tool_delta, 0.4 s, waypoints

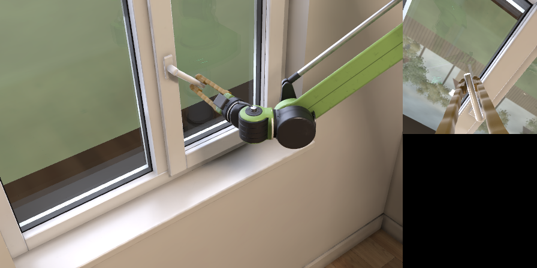R -50 734 1226, -56 -1 83, -59 70 -39, 13. Camera 2038, -3 60 80, 100 5 0

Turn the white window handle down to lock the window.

R495537504498500537487
